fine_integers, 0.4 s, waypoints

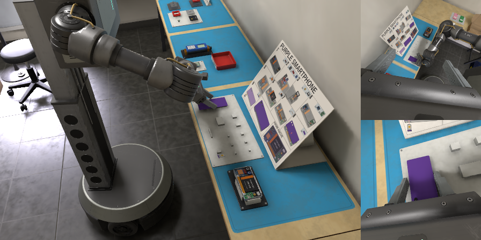R 515 -77 24, 68 12 -73, 17 -99 0, 59. L 395 69 602, 38 -65 -66, -89 -46 -6, 110. Base. Camera 459 -1164 958, -6 72 -69, 100 1 -7
51527,-7728,2372,-28507,-2473,-11380,5854,39487,6890,60249,21680,-13654,10266,11000,0,0,0

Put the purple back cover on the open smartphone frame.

51702,-8855,4472,-28697,-1858,-11445,5650,39484,6886,60246,21680,-13655,10267,11000,3,0,0
